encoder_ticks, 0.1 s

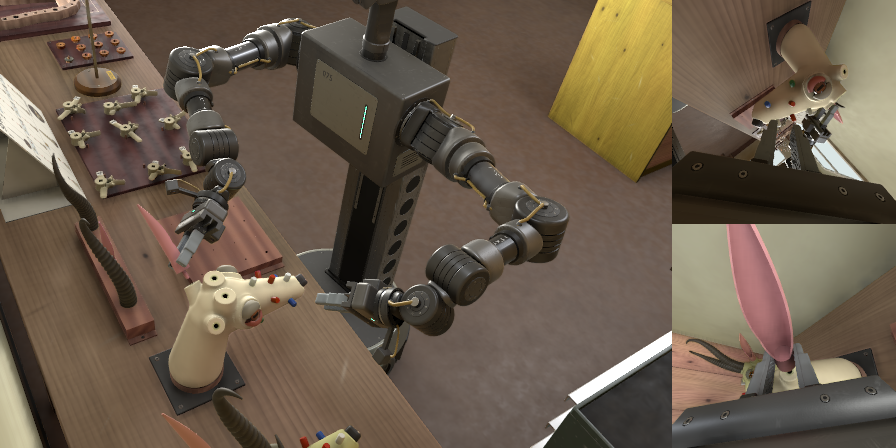R joints 97 -3 -101 75 -18 -43 -10, 723 176 240, 85 48 -22, 15 -61 -78, 26. L joints 120 69 -117 82 -45 57 -2, 564 419 241, 26 -82 -51, 61 -27 74, 19. Torso joints 648. Base. Camera 1165 901 1162, -56 -46 -68, -72 68 13
3152,2009,897,2898,1838,1557,1932,26,3413,2829,716,2975,1532,2698,2021,19,648,0,0,2048

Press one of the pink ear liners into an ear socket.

3144,1993,891,2882,1848,1555,1928,0,3413,2829,716,2976,1532,2698,2021,19,648,0,0,2048
